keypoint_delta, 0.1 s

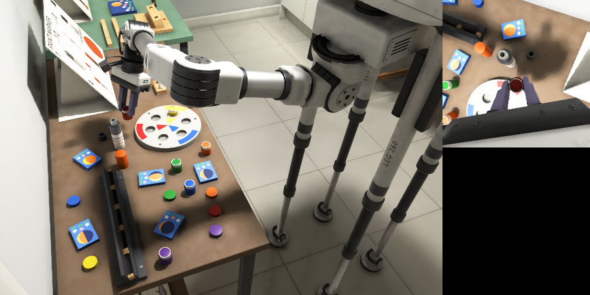R -277 676 857, -23 93 -30, -81 -1 58, 28. Base. Camera 1534, 0 70 72, 100 -1 0

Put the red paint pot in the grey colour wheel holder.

R540505502495500505509500495 B500500500
